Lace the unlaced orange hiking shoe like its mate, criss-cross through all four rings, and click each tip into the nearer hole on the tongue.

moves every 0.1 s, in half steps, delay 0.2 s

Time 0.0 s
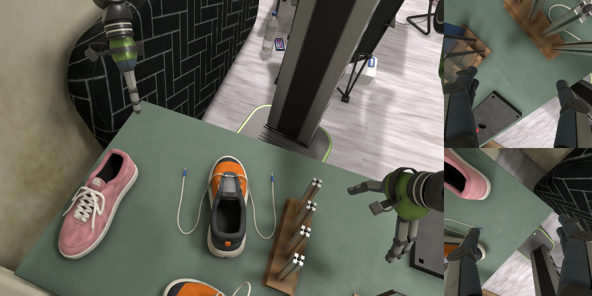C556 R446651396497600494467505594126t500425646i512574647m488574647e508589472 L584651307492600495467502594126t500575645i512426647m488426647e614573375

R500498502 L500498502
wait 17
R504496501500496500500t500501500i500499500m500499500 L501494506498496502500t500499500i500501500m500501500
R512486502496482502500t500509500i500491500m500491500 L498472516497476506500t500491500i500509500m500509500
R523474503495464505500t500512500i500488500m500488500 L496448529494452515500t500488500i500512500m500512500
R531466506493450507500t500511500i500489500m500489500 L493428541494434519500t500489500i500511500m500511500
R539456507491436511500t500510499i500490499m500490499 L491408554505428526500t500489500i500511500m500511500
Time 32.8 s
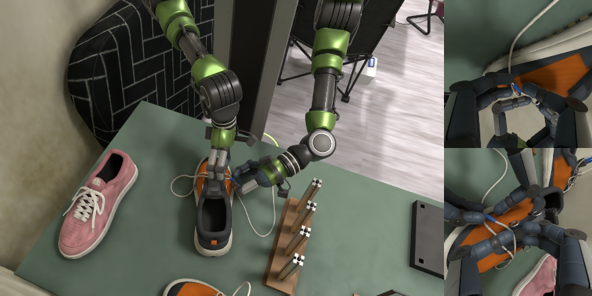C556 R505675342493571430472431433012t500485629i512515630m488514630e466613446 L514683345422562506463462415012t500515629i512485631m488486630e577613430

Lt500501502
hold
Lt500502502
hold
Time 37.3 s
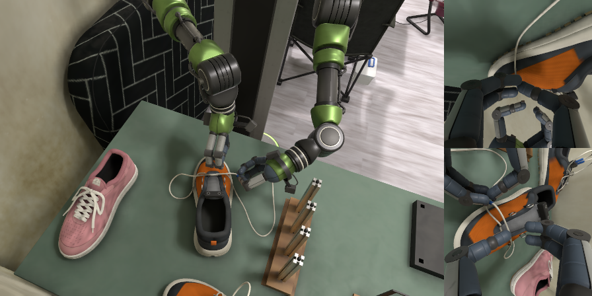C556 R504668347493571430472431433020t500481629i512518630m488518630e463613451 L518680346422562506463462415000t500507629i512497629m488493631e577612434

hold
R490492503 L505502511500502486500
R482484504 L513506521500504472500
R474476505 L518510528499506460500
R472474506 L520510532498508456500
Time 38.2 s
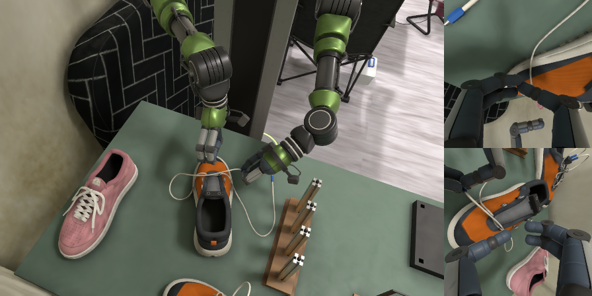C556 R499663348493571430472431433020t500481629i512518630m488518630e463613454 L522683352443582509450474418000t500507629i512497629m488493631e579611440

L520512530498508456500
R498498502 L520512528498508456500
L520514528498508456500
L517514526500508456500
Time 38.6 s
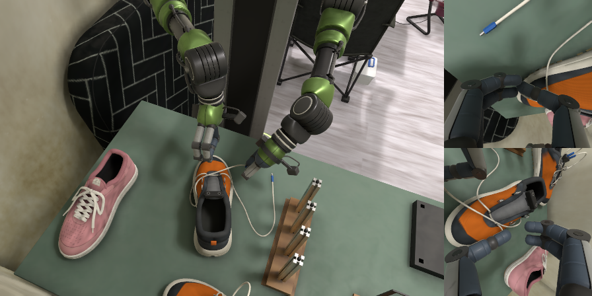C556 R497662348493571430472431433020t500481629i512518630m488518630e463612455 L526685356464592511442487420000t500507629i512497629m488493631e583610442

L517520526501506464500
L519526522500504472500
L518536518
L518544514
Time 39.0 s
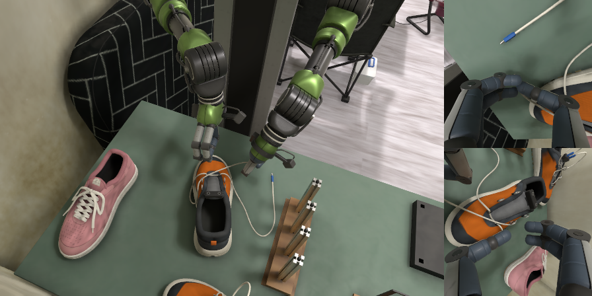C556 R497662348493571430472431433020t500481629i512518630m488518630e462612456 L530688361490599512437503423000t500507629i512497629m488493631e587610441

L513542510
L509534507
L504520503
hold
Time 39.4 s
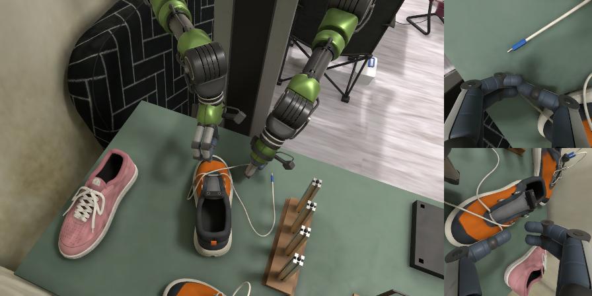C556 R497662348493571430472431433020t500481629i512518630m488518630e462612456 L533694363495599512436506423000t500507629i512497629m488493631e588610440

L500502502
hold
hold
Lt500498499m500502499
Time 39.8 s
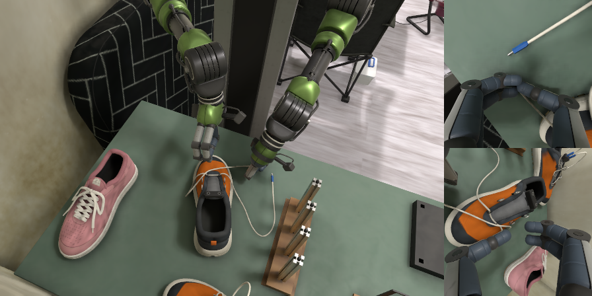C556 R497662348493571430472431433020t500481629i512518630m488518630e462612456 L533697363495599512436506423000t500507629i512497629m488493631e588610440

Lt500500501m500501500
Lt500502500i500498500m500498500
Lt500503500i500497500m500497500
Lt500505499i500494500m500495500
Lt500508500i500490501m500492500
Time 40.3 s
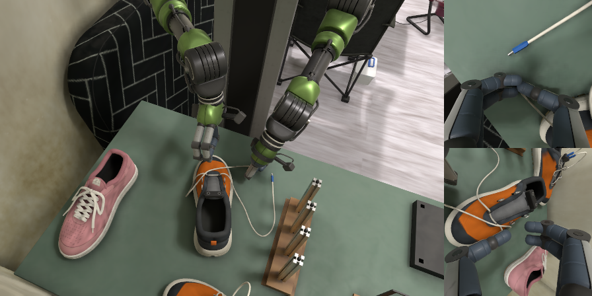C556 R497662348493571430472431433020t500481629i512518630m488518630e462612456 L533697364495599512436506423000t500508630i512497629m488493631e588610440

Li500491501
Li500493501
hold
hold
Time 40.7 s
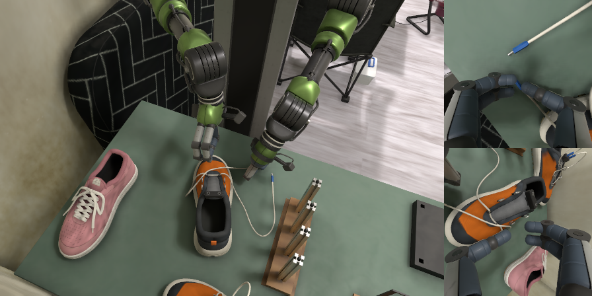C556 R497662348493571430472431433020t500481629i512518630m488518630e462612456 L533697364495599512436506423010t500515629i512488630m488487631e588610440

hold
hold
L500486502
L500468500
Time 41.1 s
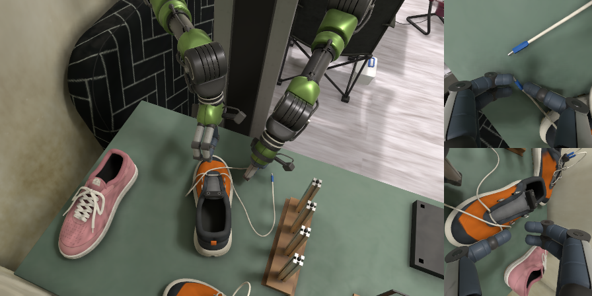C556 R497662348493571430472431433020t500481629i512518630m488518630e462612456 L533697364495599512436506423015t500517630i512485630m488485631e588610440

L497438494499502504500
L496416488499502510500
L496396484498504514500
L495388480498504518500
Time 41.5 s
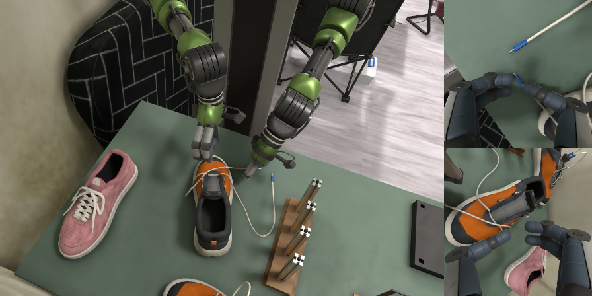C556 R497662348493571430472431433020t500481629i512518630m488518630e462612456 L533692363495599512436506423015t500517630i512485630m488484631e588610441

L495382476498506518500
L499382474498506518500
L506384469496506519500
L513388462496504519500
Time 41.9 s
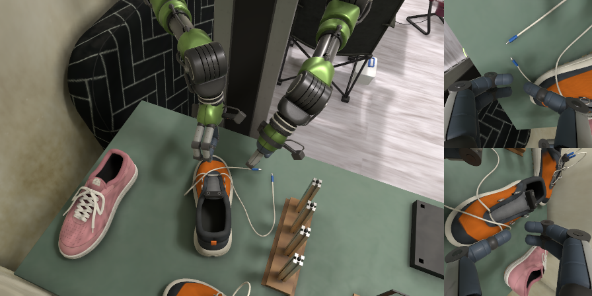C556 R497662348493571430472431433020t500481629i512518630m488518630e462612456 L532674360485598511434499425015t500517630i512485630m488484631e587609445

L522392455496504519500
L532394448498506518500
L544402446496506519500
R504500503502500500500 L558412448496506519500
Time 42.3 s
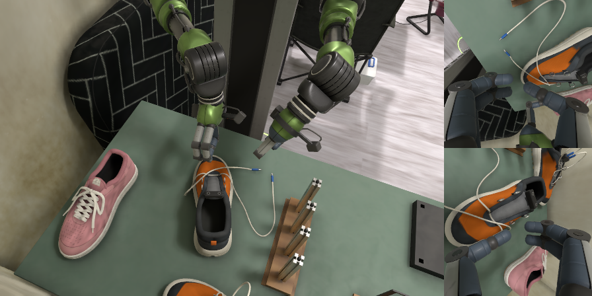C556 R497662348493571430472431433020t500481629i512518630m488518630e462612456 L534654354475596510433490427015t500517630i512485630m488484631e582610444

R528508515516504496500 L575428456496504519500
R554516529531506492500 L590442462496504519500
R576520541543508488500 L605454468496504519500
R582524546547510488500 L610464474496506519500
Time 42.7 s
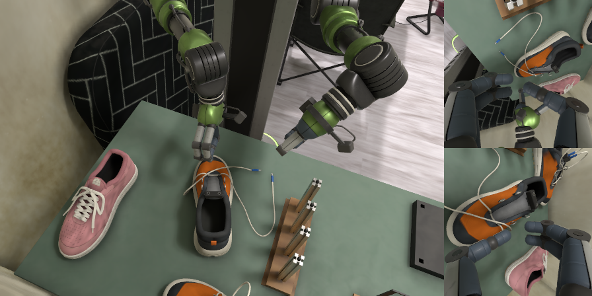C556 R498662349493572431471433432020t500481629i512518630m488518630e463612455 L542639344464593509432480429015t500517630i512485630m488484631e576612436

R584524546549510490500 L581478484498504512500
R582528544549512490500 L544490494
R576534541549512490500
R569546536549512490500
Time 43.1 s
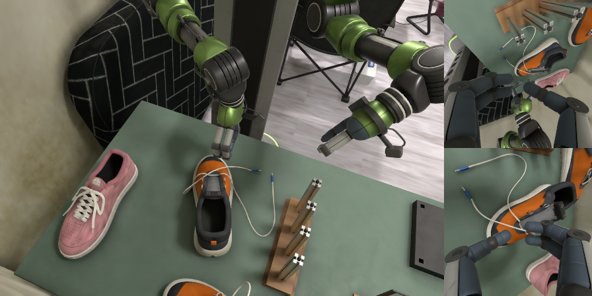C556 R511667356495588452463454419020t500481629i512518630m488518630e467613445 L559632339454589507433471431015t500517630i512485630m488484631e573613426

R560560529549512492500
R553570521547512492500
R540574513540510495500
R527572509530508494500
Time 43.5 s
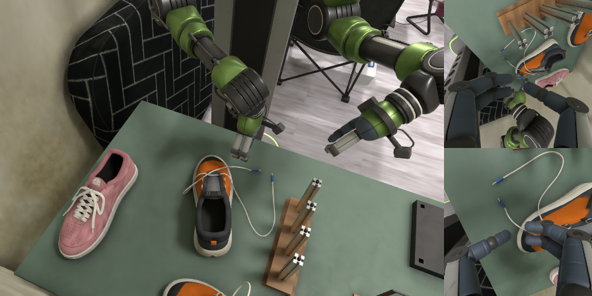C556 R524675363497598479455480413020t500481629i512518630m488518630e473613433 L561632339454588508433471432015t500517630i512485630m488484631e573613425

R515568506
R505562505508502497500
R501542504
hold
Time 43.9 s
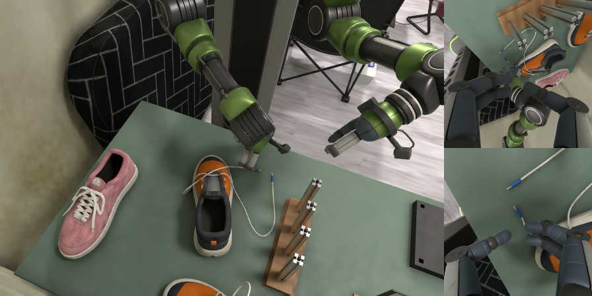C556 R530687365499600499450499413020t500481629i512518630m488518630e479610423 L561632339454588508433471432015t500517630i512485630m488484631e573613425

hold
hold
hold
hold
